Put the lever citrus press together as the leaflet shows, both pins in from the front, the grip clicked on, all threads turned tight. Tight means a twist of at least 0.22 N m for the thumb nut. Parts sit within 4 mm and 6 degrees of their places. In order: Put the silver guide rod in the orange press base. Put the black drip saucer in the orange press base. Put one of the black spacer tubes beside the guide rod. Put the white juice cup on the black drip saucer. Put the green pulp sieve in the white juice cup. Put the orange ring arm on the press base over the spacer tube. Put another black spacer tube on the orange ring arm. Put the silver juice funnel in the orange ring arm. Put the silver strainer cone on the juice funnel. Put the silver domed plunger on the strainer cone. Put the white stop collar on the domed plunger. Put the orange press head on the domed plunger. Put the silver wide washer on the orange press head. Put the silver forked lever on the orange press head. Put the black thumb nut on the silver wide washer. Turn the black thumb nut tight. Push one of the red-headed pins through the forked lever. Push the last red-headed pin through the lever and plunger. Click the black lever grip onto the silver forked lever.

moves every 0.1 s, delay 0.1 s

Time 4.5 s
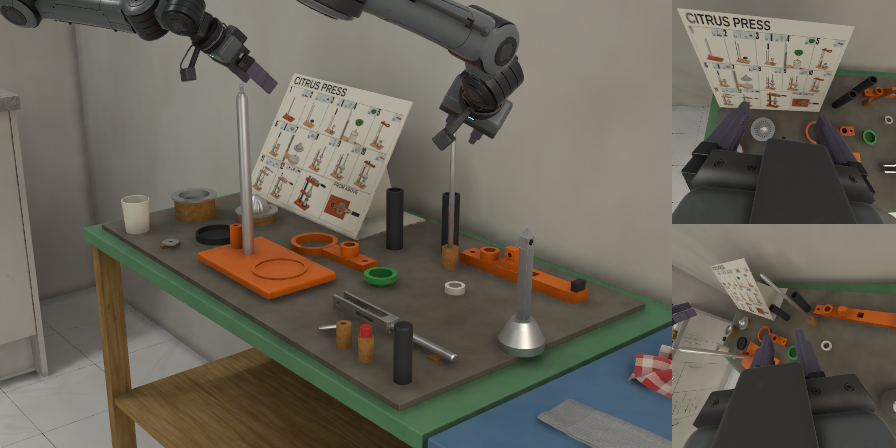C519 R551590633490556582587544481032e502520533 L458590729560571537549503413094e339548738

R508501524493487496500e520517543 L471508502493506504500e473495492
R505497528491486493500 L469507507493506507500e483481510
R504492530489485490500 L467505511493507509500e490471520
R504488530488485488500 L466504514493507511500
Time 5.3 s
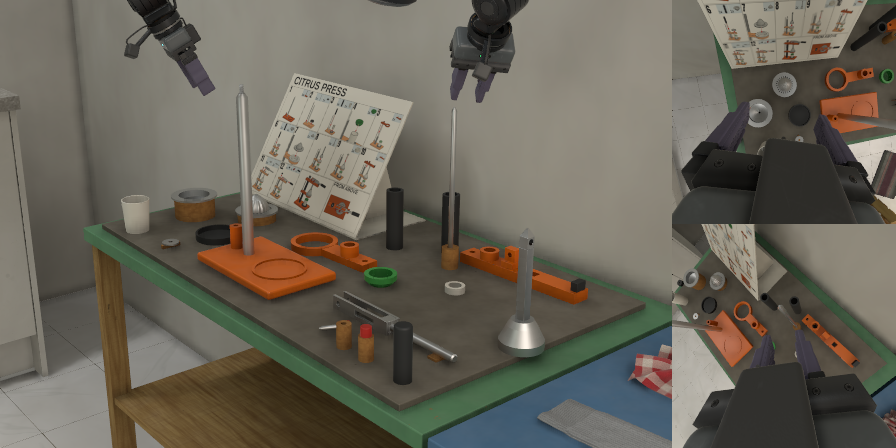C519 R554580659488583555599509509032e516519562 L429594741543590512532497405094e326528746

R497505518496497493500 L483500517499502507500
R498509510499499497500 L490500512500501505500
R499508505 L495500507500501503500
R499505503 L497500504
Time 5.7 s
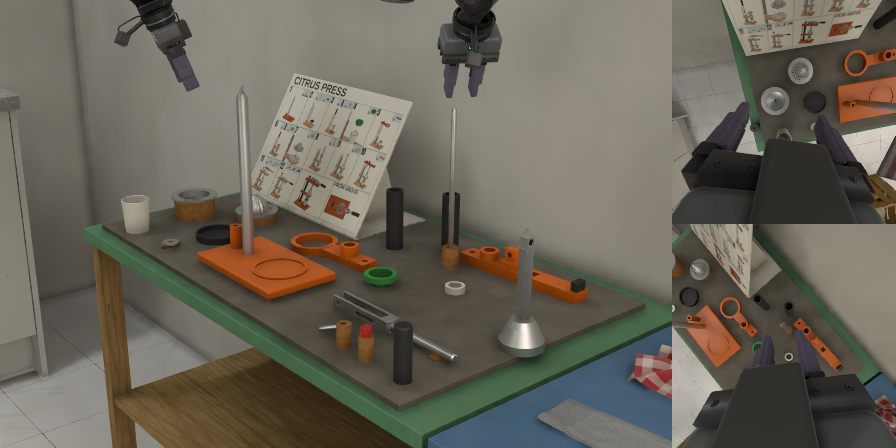C519 R553583666494587550599499513032e518518569 L422593748534594510530500405094e325522749

hold
R500502500
L500500500
hold
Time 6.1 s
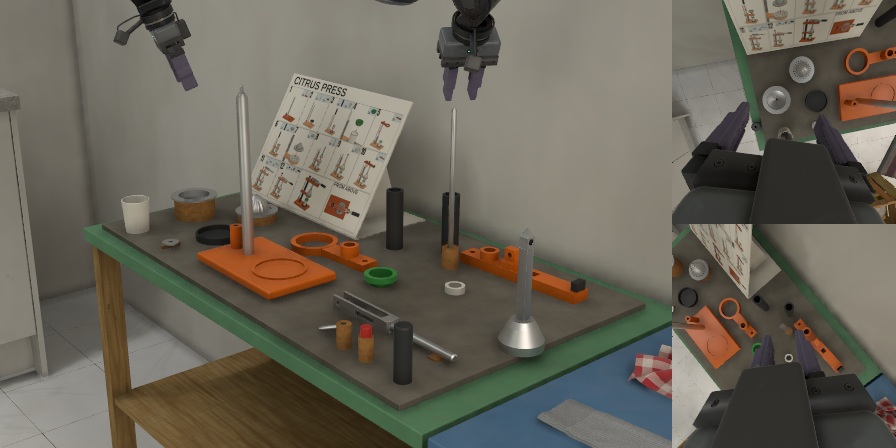C519 R553584666494587550599499513032e518519570 L421593749533594510530500405094e325521750

L500499501500500501500
hold
hold
hold
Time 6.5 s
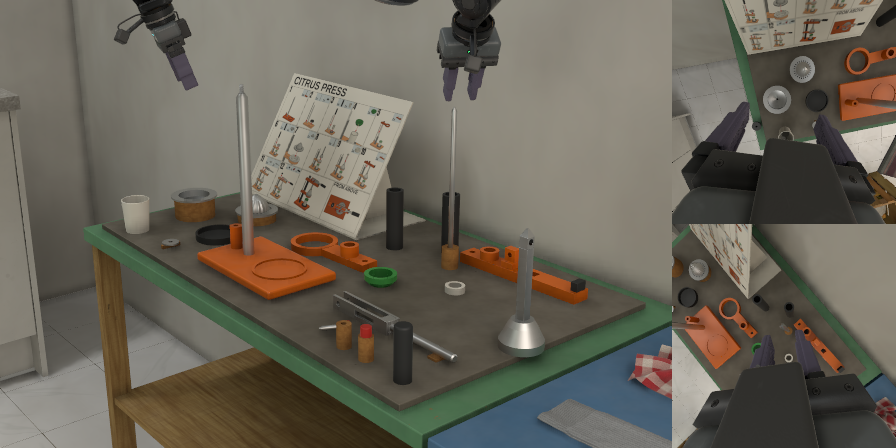C519 R553584666494586550599499513032e518519570 L421593749532594510530500405094e326521750

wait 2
R499506504
R498513508
R497518511
R498521512
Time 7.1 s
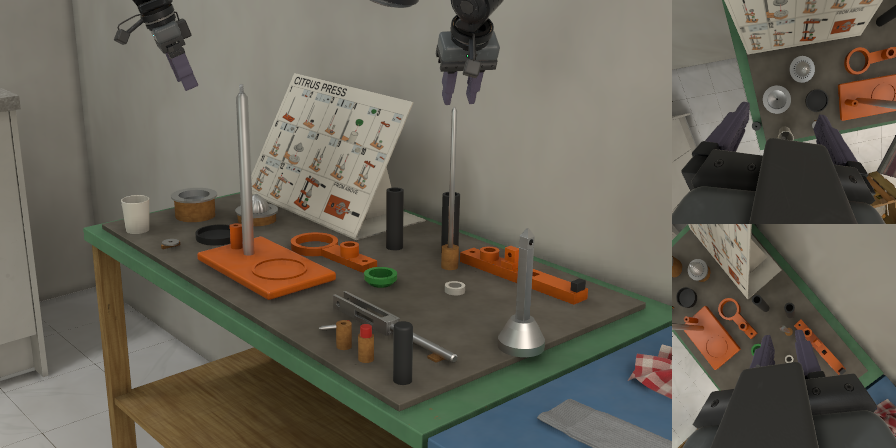C519 R552587668494586550599500513032e518521572 L421593749532594510530500405094e326521750

R498522512
R498520511
R498516509
R500511507
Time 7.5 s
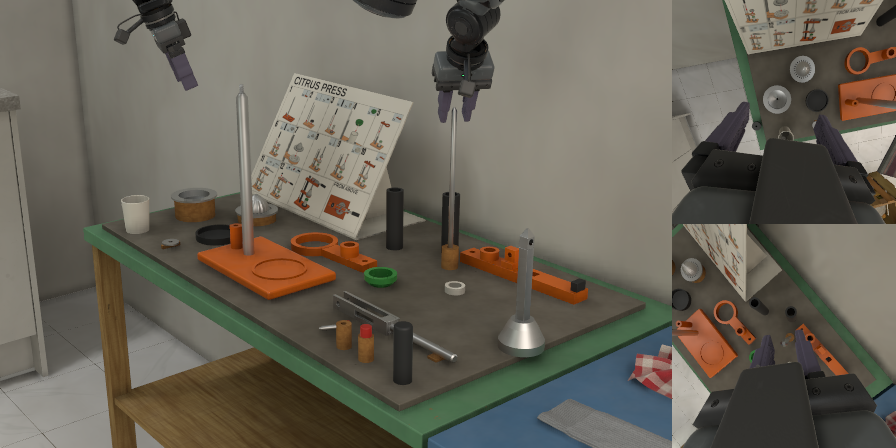C519 R551596673494586550599500513032e517524577 L421593749532594510530500405094e326521750

R500505504
hold
R500500499
hold
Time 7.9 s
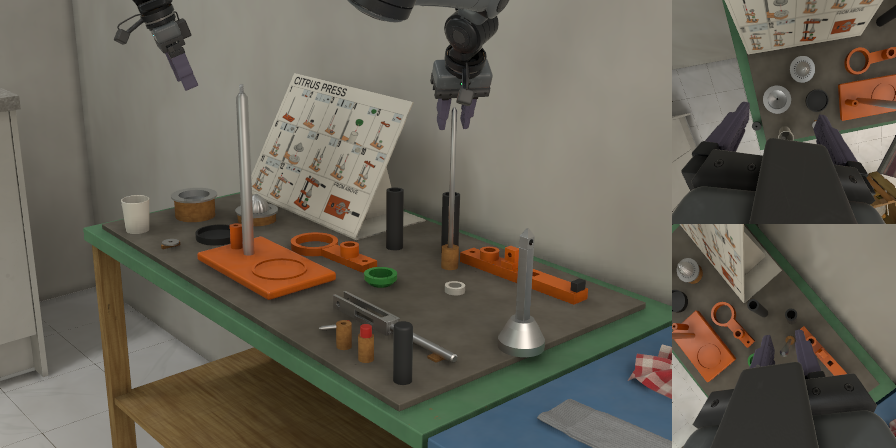C519 R551599675494586550599500513032e516526579 L421593749532594510530500405094e326521750

R500500500500500500468
hold
hold
hold
hold
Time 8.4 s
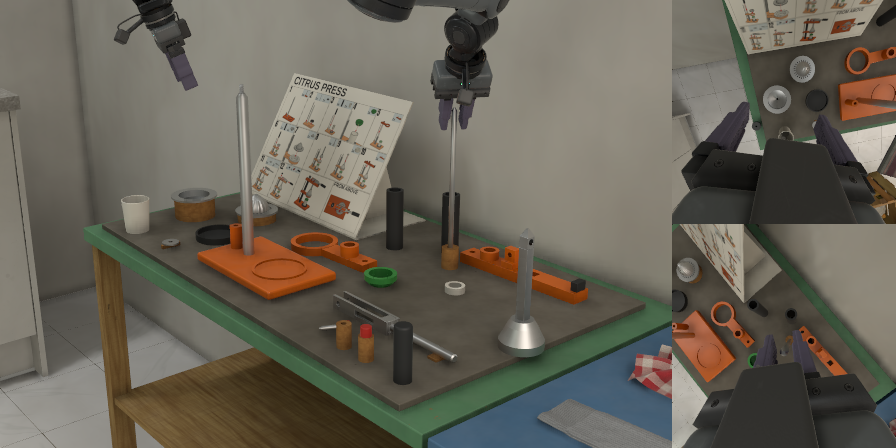C519 R551599675494586550599500513018e516526579 L421593749532594510530500405094e326521750

hold
R500499500 L500501499
R500493500 L501505495501499500500
R500486500 L502510489501498500500
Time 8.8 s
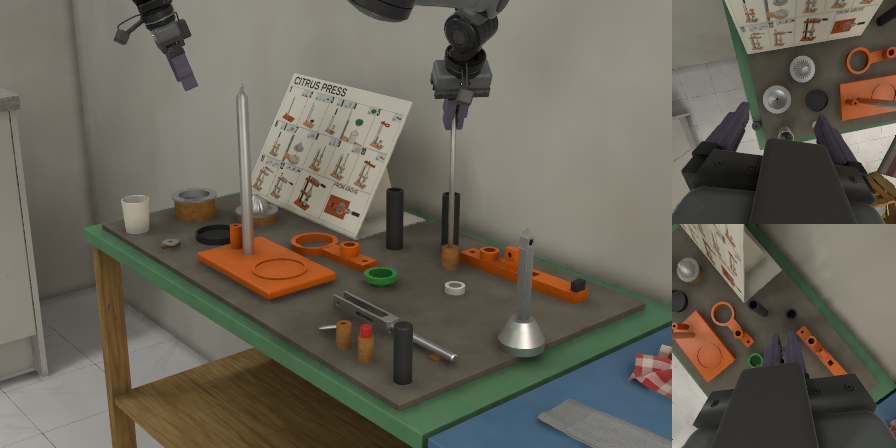C519 R551599675494587550599500513010e516526579 L421593749532594510530500405094e326521750

R501479500 L504520480502497500500
R500474499 L506529472504494500500
R496471498501500498500 L507537465507490500500
R491474497502501496500 L507539464508487501500
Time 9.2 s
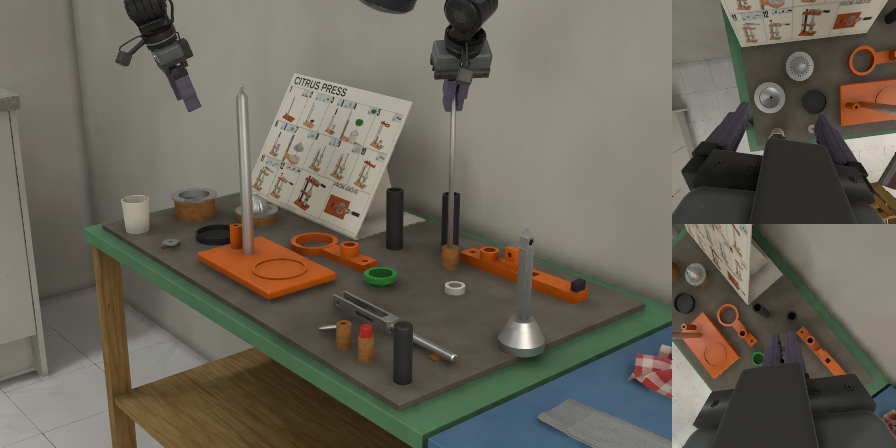C519 R551589675495586550599499513010e517523578 L423604739531593517537505407094e328531746

R485483495504501494500 L505533472507488500500
R481490494505501492500e491510471 L503526481506491498500e498510489
R478493494505501492500 L501522487505493497500e499494504
R478493494505501492500 L501521488505493497500e508490513
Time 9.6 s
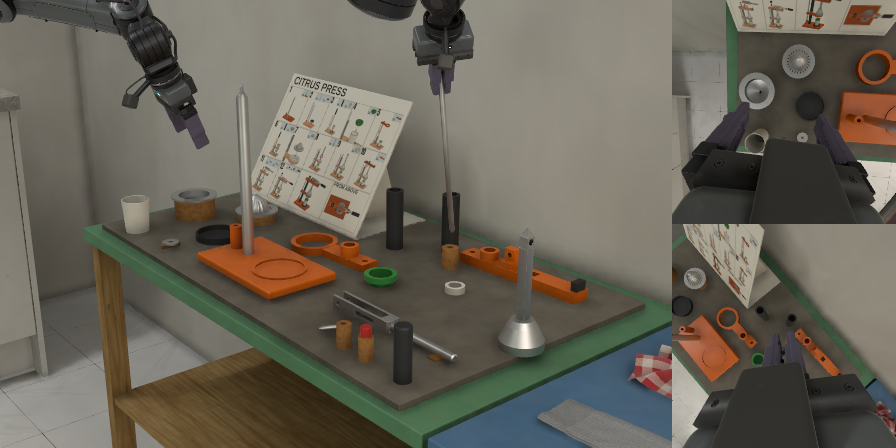C519 R543582672505584555599488511010e516524567 L425618727528591531552513415094e331544738

R480492494505500492500 L503521489504494496500e515491516
R479492494504499493500 L502520489503497494500e519492516
R478493495504499494500 L501519491502499493500e522495513
R478492496505499494500 L502519491501499493500e524500508
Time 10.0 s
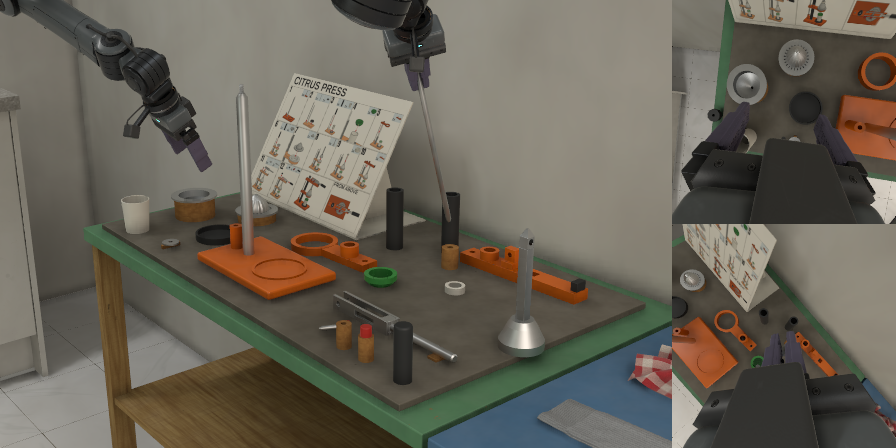C519 R534579670514579560596475509010e512525556 L426627721531587538559514420094e337542743

R478492496505499493500 L504519490501499493500e524507501
R470488496507497493500 L505526485501500491500
R454482498510494494500 L506538478501501487500
R444477502512490497500 L508541479501501487500
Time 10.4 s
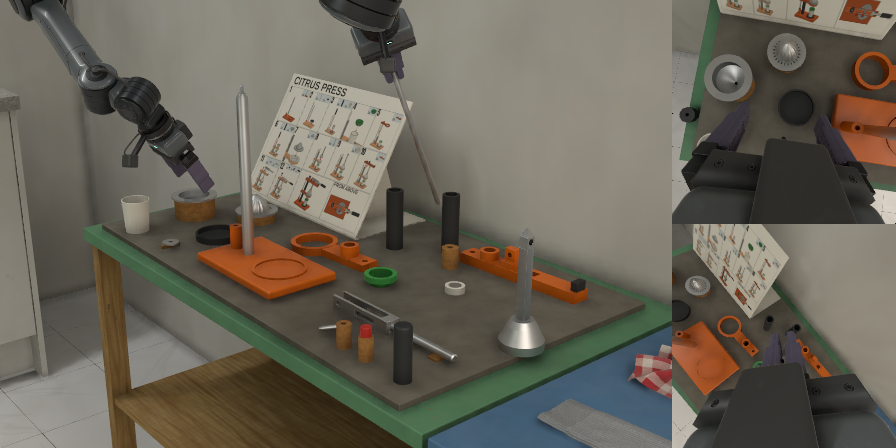C519 R521574669520570568593464510010e508524547 L428638716542582539561507421094e348545744

R441473508512486503500 L511535489501501491500e516523481
R441472516510483510500 L512525500500500495500e512513488
R443473523507480516500 L510515505
R443478529502479521500 L505509504
